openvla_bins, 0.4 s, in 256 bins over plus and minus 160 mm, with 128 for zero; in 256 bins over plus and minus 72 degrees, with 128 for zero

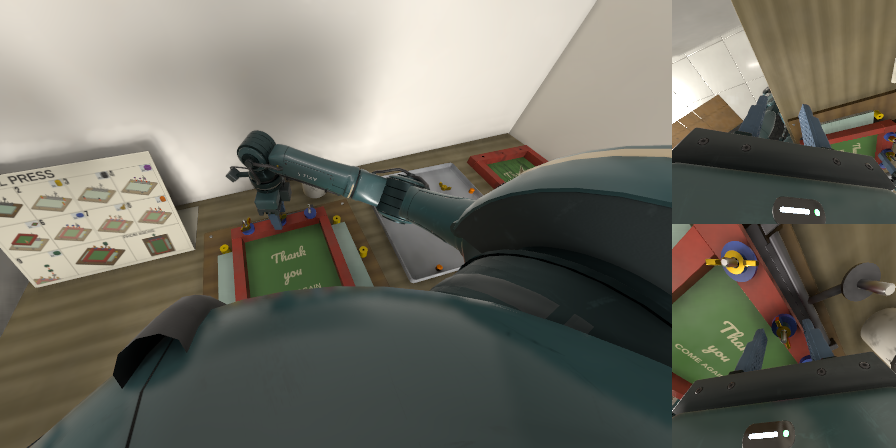R -154 -20 611, 0 60 80, -1 -80 60, 51. L -449 203 259, 0 61 79, 24 -77 59, 45. Base. Head -31 53. Camera 1365, 0 -60 -80

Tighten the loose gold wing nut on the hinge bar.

127 127 128 128 88 73 118 128 128 128 128 128 128 105 128 128 128 128 128
